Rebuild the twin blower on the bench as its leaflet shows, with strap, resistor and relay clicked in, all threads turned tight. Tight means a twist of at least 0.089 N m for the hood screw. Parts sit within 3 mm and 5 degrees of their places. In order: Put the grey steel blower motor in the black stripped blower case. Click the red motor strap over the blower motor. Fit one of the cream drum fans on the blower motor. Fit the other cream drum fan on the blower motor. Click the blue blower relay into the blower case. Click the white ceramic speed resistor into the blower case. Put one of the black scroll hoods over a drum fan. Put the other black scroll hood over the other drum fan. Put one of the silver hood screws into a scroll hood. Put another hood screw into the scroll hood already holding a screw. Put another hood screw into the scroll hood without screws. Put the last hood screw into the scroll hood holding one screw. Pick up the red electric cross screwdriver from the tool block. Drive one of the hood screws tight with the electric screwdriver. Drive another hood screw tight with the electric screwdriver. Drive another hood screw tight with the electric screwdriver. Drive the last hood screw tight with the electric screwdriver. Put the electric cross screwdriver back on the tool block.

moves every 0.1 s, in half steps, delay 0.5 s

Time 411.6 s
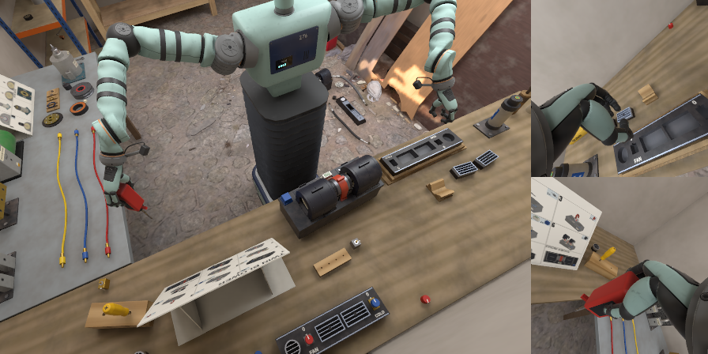C557 R385667345497600500461499408037t511514604i516562605m503563605e395601438 L646687421500600500445500583009t514476591i515445591m505463562e645618510

R454500530500538502500
R456502532500538502500
R456502532500536500500
R456502532500536500500
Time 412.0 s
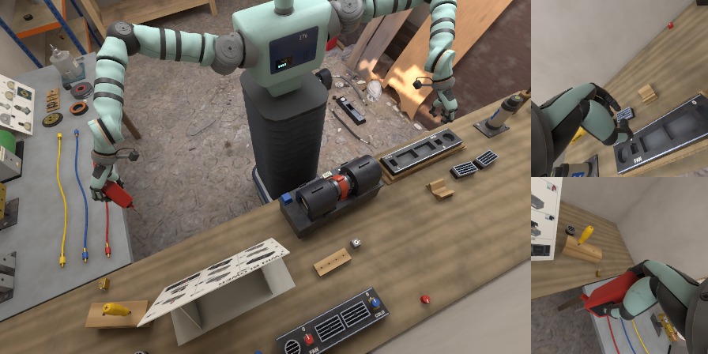C557 R375668350497600501439499421037t511514604i516562605m503563605e395600438 L646687421500600500445500583009t514476591i515445591m505463562e645618510

R456502532500538502500
R456502534500538502500
R456502534500536500500
R456502532502536500500
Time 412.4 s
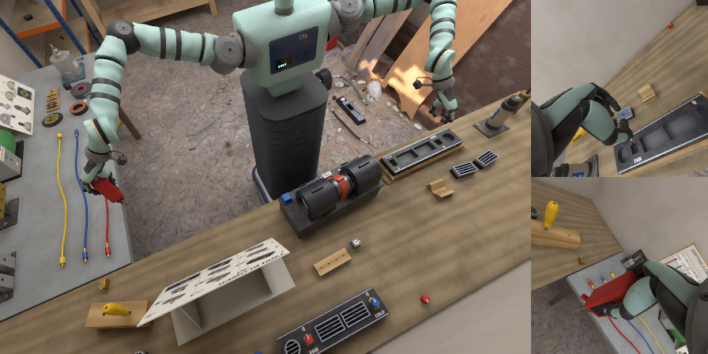C557 R364670357497600502417499444037t511514604i516562605m503563605e395599439 L646687421500600500445500583009t514476591i515445591m505463562e645618510

R456502532502538500500
R456502532500538502500
R456500532500536502500
R456500534500536500500
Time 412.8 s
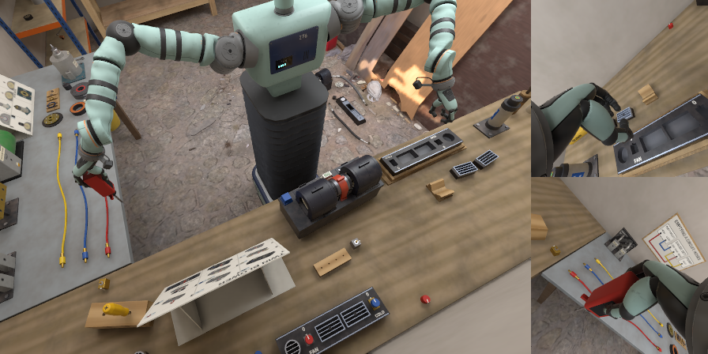C557 R355671363498600502406499466037t511514604i516562605m503563605e396600438 L646687421500600500445500583009t514476591i515445591m505463562e645618510

R456502534500538500500
R456500534500538502500
R456500532500536502500
R456502532500536502500
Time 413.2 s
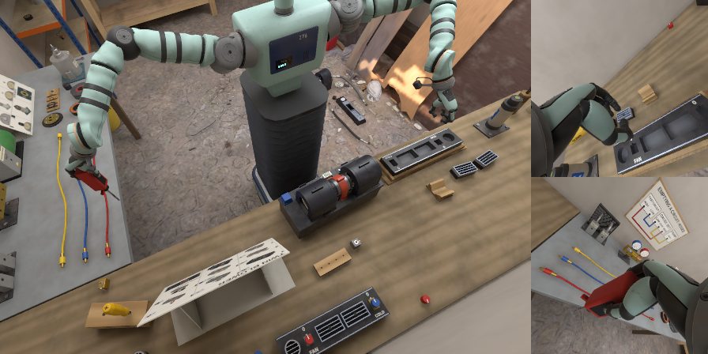C557 R345673370499600504400499494037t511514604i516562605m503563605e395602435 L646687421500600500445500583009t514476591i515445591m505463562e645618510

R460500530500534502500
R470498524500526500500
R480496518500516500500
R490494512500508502500
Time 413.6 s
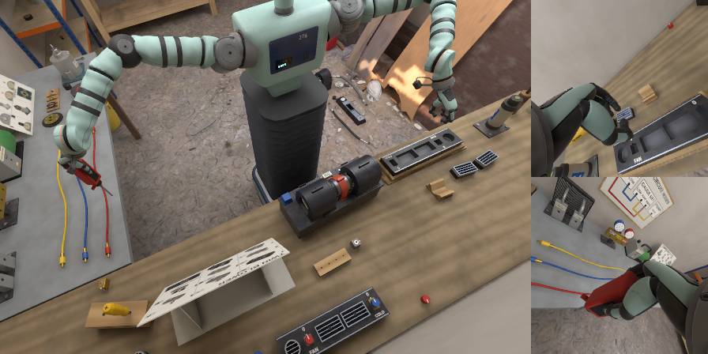C557 R335675377500600504403499523037t511514604i516562605m503563605e395606431 L646687421500600500445500583009t514476591i515445591m505463562e645618510

hold
hold
hold
R502494502
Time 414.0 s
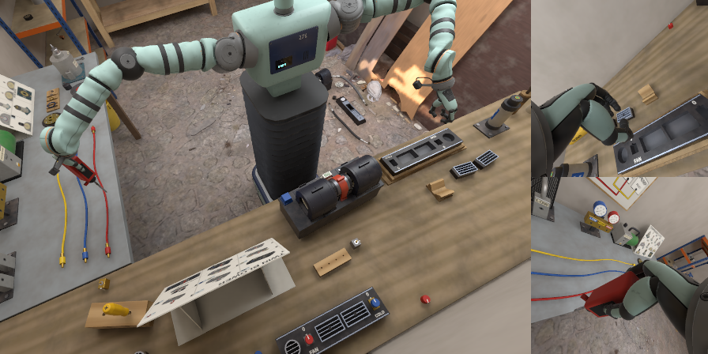C557 R327676382501600504410499544037t511514604i516562605m503563605e395612426 L646687421500600500445500583009t514476591i515445591m505463562e645618510

hold
R504492504
R506492504
hold
R504492504
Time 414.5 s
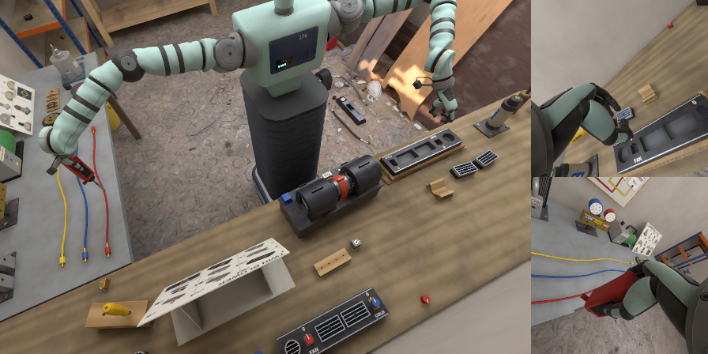C557 R326676383500600504411499546037t511514604i516562605m503563605e395613425 L646687421500600500445500583009t514476591i515445591m505463562e645618510

hold
hold
B500499502
Rt503527493i501483496m500488497 B502491511
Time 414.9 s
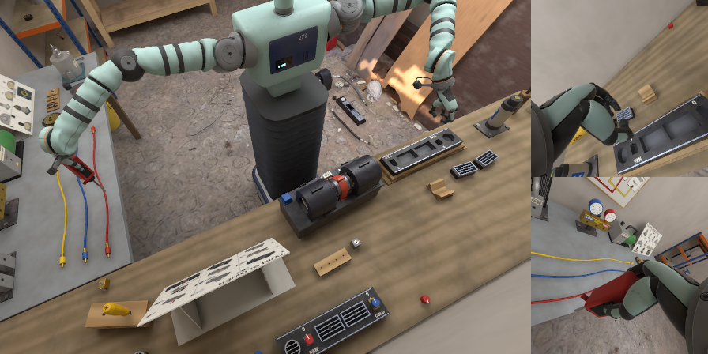C557 R327676382500600504411498546037t511514604i516562605m503563605e395613426 L646687421500600500445500583009t514476591i515445591m505463562e645618510

B506479525
B510466540
R488508490502500498500 B513455553
R488510488 B516448562
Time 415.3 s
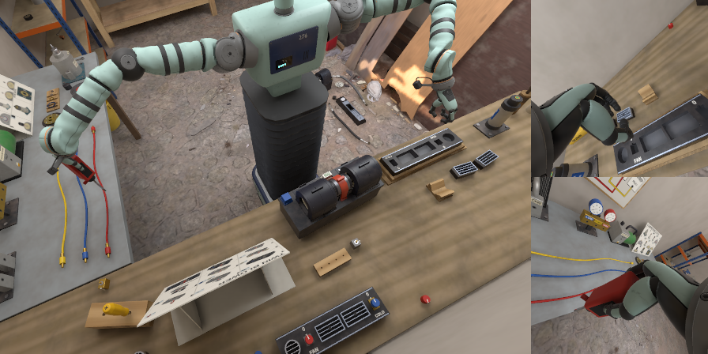C557 R327676382500600504411498546037t511514604i516562605m503563605e395613425 L646687421500600500445500583009t514476591i515445591m505463562e644619510

B518443567
B519442569
B518444567
B516450560
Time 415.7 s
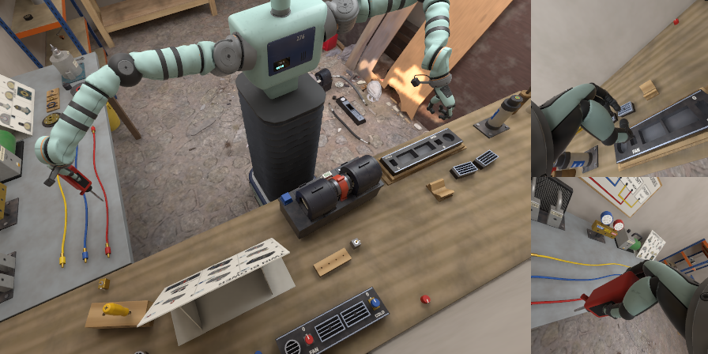C557 R330674365499600503408498539037t512513604i517562605m503563605e393613412 L645687427499600500439500579009t514476591i515445591m505463562e636618514

B513458550
B509469537
B505482522
hold
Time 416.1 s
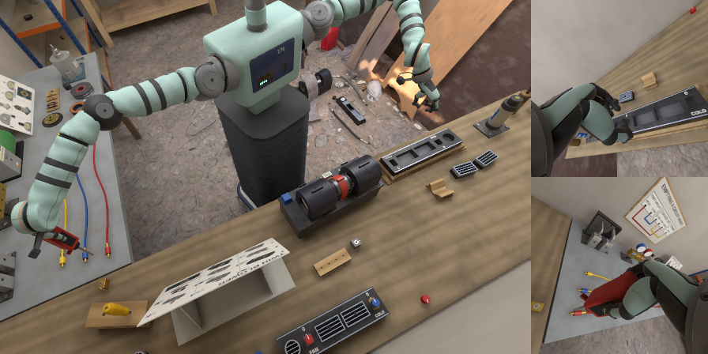C557 R338677312500600504402499520037t512513604i517562605m503563605e393613372 L634686435500600500424500565009t514476591i515445591m505463562e611618521

hold
hold
hold
hold
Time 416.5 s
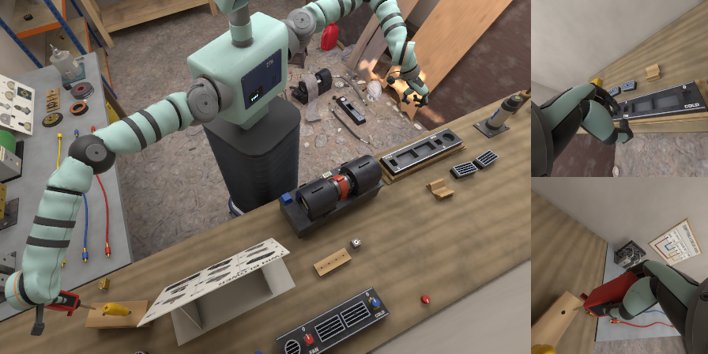C557 R355677271499600504400499504037t513513604i517562605m503563605e398612340 L627687441500600501415499552009t514476591i515445591m505463562e588618523

hold
hold
hold
hold
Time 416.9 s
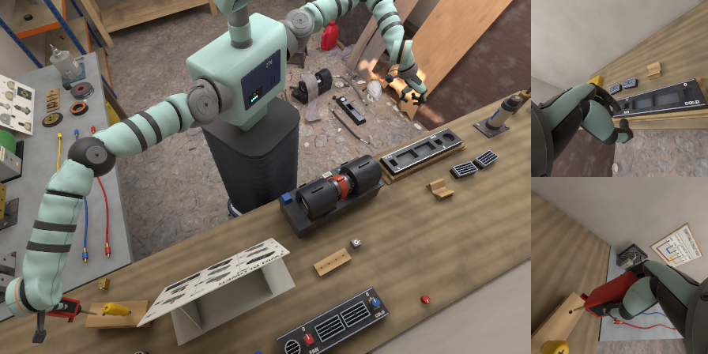C557 R356675273499600503400499503037t513513604i517562605m503563605e399613340 L628687444499600500414500552009t514476591i515445591m505463562e588618523

hold
R504504508
R504518508
R502524506
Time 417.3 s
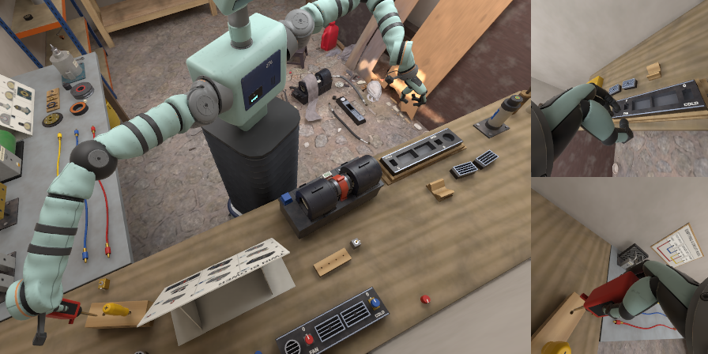C557 R355677271499600504400499503037t513513604i517562605m503563605e399613340 L627687442500600501415499552009t514476591i515445591m505463562e588618523

R500520504
R500508504t501528492m501489496
R500496506498500500500
hold
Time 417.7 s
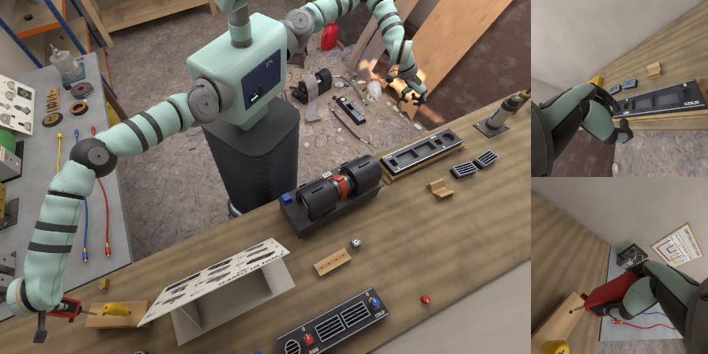C557 R356677272499600504400499503037t513513604i517562605m503563605e399613340 L628687443500600500415500552009t514476591i515445591m505463562e588618523

L500498504
hold
hold
R496504504500500502500
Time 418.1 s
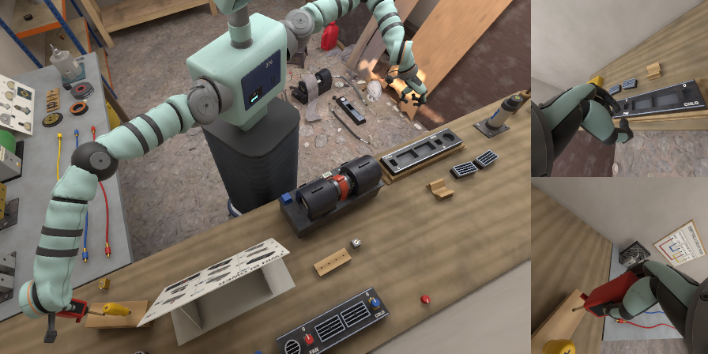C557 R356682272499600504400499503037t512513604i517562605m503563605e399614339 L627687442500600500415500552009t514476591i515445591m505463562e589618523

R494512506502500504500
R496516506
R498518504
R500528504
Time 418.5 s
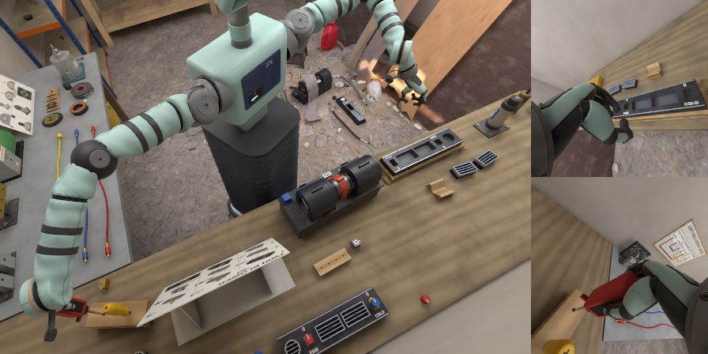C557 R356682273499600503400499503037t512513604i517562605m503563605e399614339 L627687442500600500415500552009t514476591i515445591m505463562e589618523

R500540504
R502554504
R500570500t504528493i500483496m500490498
R496544496
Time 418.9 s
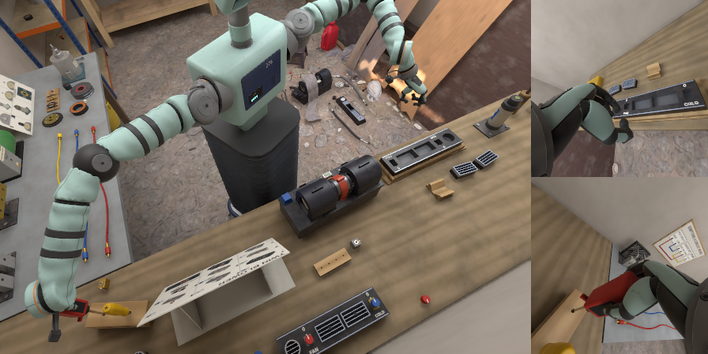C557 R355685273497600504400497503037t512513604i517562605m503563605e399616339 L627687442500600500415500552009t514476591i515445591m505463562e589618523

R498522498
R500504506
hold
hold
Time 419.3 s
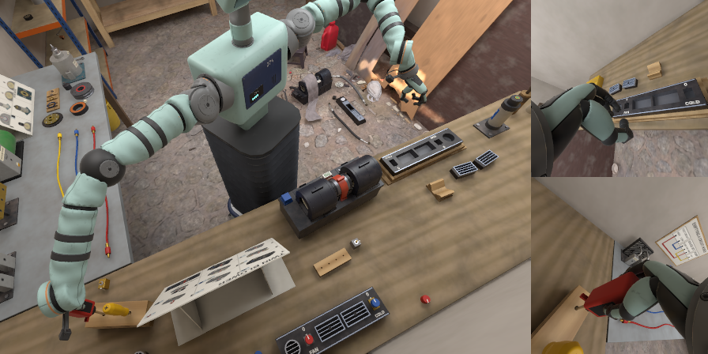C557 R356694274497600504400497503037t511513604i517561605m503563605e400621336 L628687443499600500415499552009t514476591i515445591m505463562e589619523

hold
hold
hold
R500496502t501521496i499487497m500492498
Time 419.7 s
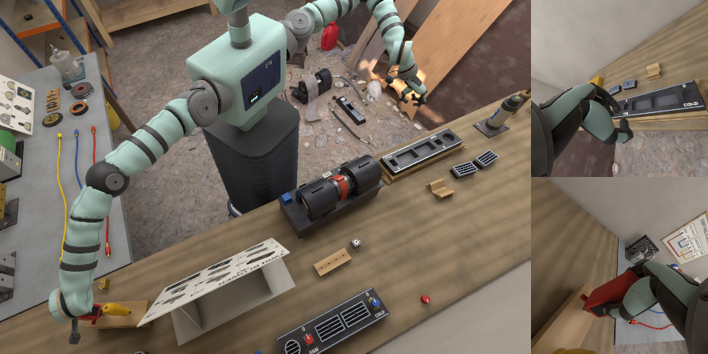C557 R355701273497600505400497503037t512513604i518562605m503563605e401626335 L627687442500600500415500552009t514476591i515445591m505463562e588618523

Rt500507499i500495499m500497499
Rt500499500i500501500m500501500
Rt500499500m500502500
Rt500499500i500502500m500502500
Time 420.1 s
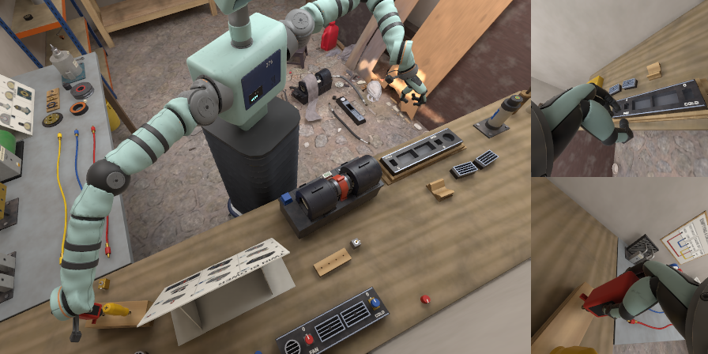C557 R355701273497600504400497503037t512513604i518562605m503563605e401626335 L627687442500600500415500552009t514476591i515445591m505463562e589618523

Rt500499500i500502500m500502500
Rt500496500i500506500m500505500
Rt500493500i500510500m500509500
Rt500494500i500508500m500507500
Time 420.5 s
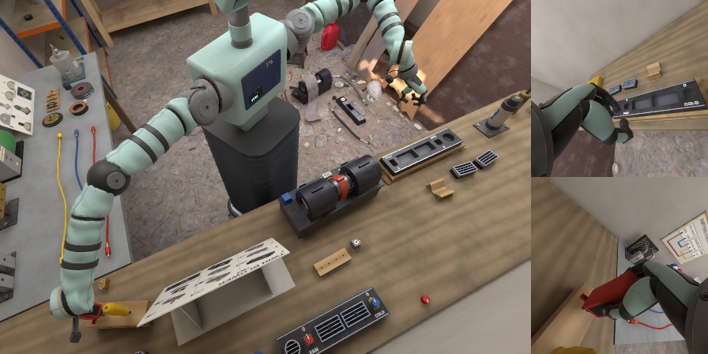C557 R355701273497600504400497503041t512511604i518563605m503565605e401626335 L628687442500600500415500552009t514476591i515445591m505463562e588618523

Rt500497500
hold
hold
Rt501501500
hold
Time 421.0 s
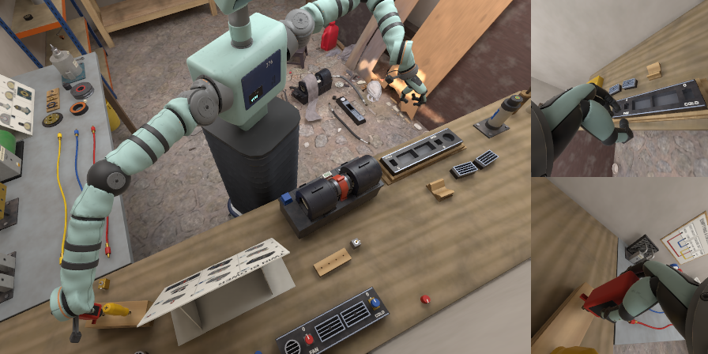C557 R355701273497600504400497503055t512505605i518572606m503573605e401626335 L628687442500600500415500552009t514476591i515445591m505463562e589618523

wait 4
R498496502
hold
hold
hold
R500468502t500494500i500506500m500506500
R500438504t500493500i500507500m500507500
R498418514
R496412526
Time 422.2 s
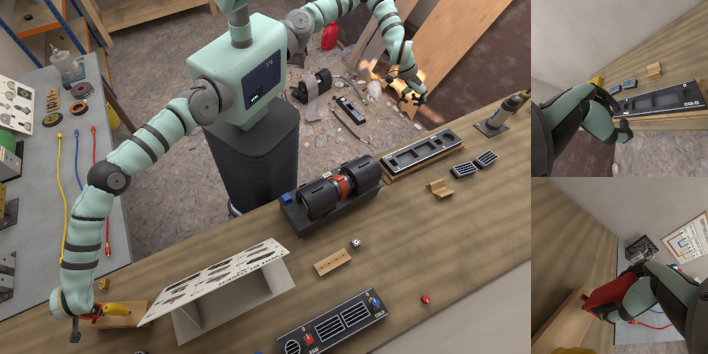C557 R355701273497600504400497503056t513505604i518573605m503574605e401626335 L628687442500600500415500552009t514476591i515445591m505463562e589618523

R490432556
R487460586
R483474598
R485476596e484434560
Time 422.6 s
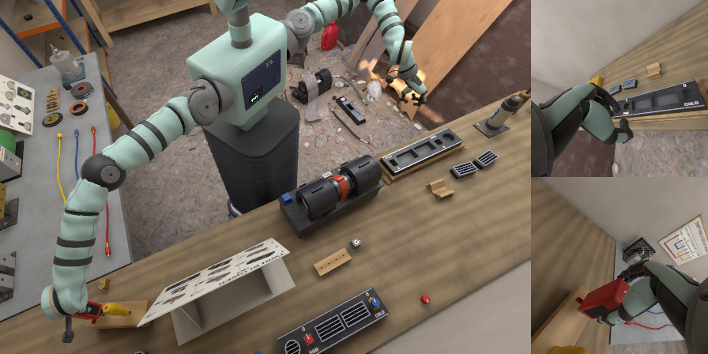C557 R355693273497600504400497503067t513500605i518579606m503579605e400622336 L627687442500600500415500552009t514476591i515445591m505463562e588618523

R489480578
R490486554
R494492528
R498496510
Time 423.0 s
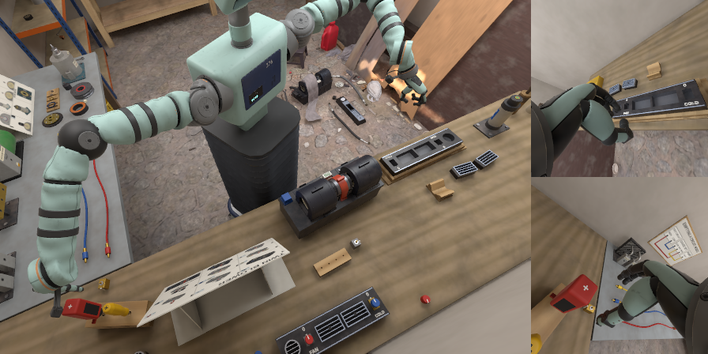C557 R353681286496600503400496503070t513498604i518580605m503580605e396604346 L627687442500600500415500552009t514476591i515445591m505463562e588618523

hold
hold
hold
hold
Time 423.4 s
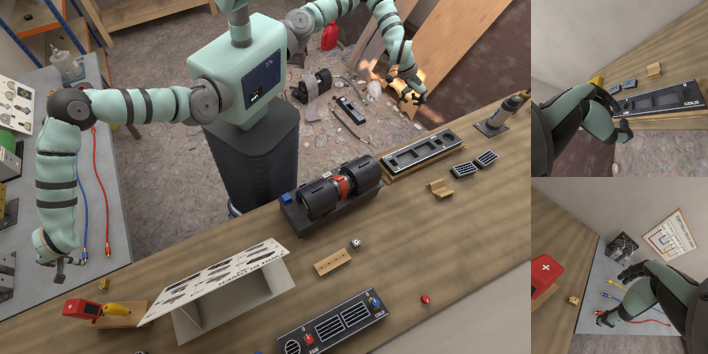C557 R351678301497600504400497503070t513498604i518580605m503580605e394592358 L628687443500600500415500552009t514476591i515445591m505463562e589619523

hold
hold
hold
hold
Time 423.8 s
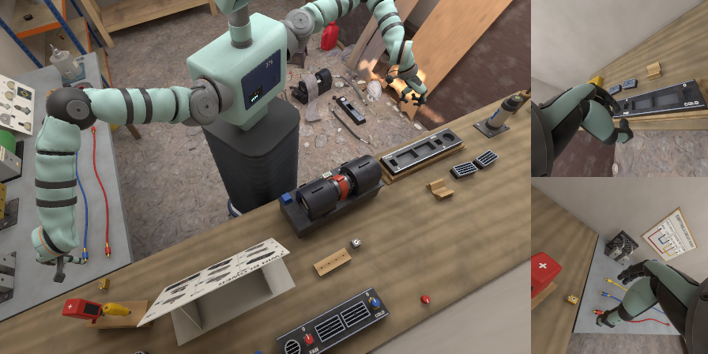C557 R351678301497600504400497503070t513498604i518580605m503580605e394592358 L627687442500600500415500552009t514476591i515445591m505463562e589618523

hold
hold
hold
hold
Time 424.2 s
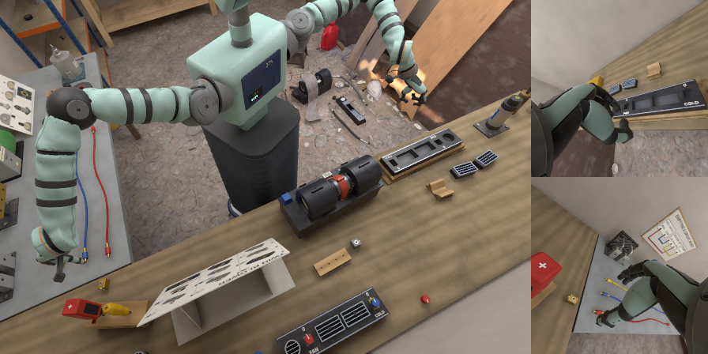C557 R351678301497600504400497503070t513498604i518580605m503580605e394592358 L628687442500600500415500552009t514476591i515445591m505463562e589618523

hold
hold
hold
hold
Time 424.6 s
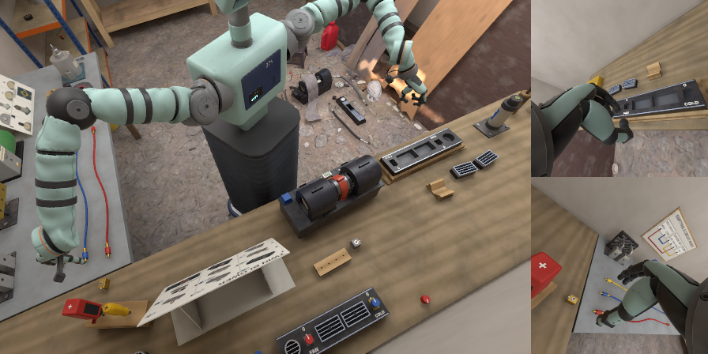C557 R351678301497600504400497503070t513498604i518580605m503580605e394592358 L628687442500600500415500552009t514476591i515445591m505463562e589618523

done
